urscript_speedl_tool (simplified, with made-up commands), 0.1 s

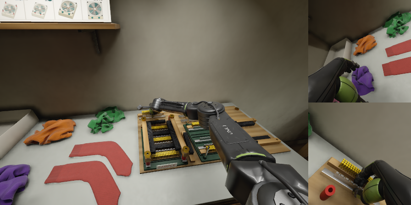R -13 545 684, -2 98 17, -13 -18 98, 9, tips 15 34 124, 23 59 126, 7 58 125, -10 40 66, -21 39 60. L -475 327 157, 0 100 0, 50 0 -87, 96, tips 15 12 123, 21 -106 124, 4 -106 125, -13 -107 122, -28 -104 102. Base. Camera 590, 0 54 84, 100 0 0

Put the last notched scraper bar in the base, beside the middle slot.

right: speedl(in_tool([0.000, 0.000, 0.000, 0.00, 0.00, 0.00]), a=5)
right: rq_move(253)
right: set_thumb([0.000, 0.021, 0.001])
right: set_index([0.001, -0.026, 0.001])
right: set_middle([0.000, -0.030, -0.005])
right: set_ring([0.000, 0.000, 0.000])
right: set_little([0.000, 0.000, 0.000])
left: speedl(in_tool([0.000, 0.000, 0.000, 0.00, 0.00, 0.00]), a=5)
left: rq_move(0)
left: set_thumb([0.000, 0.000, 0.000])
left: set_index([0.000, 0.000, 0.000])
left: set_middle([0.000, 0.000, 0.000])
left: set_ring([0.000, 0.000, 0.000])
left: set_little([0.000, 0.000, 0.000])
set_base([0.000, 0.000, 0.00])
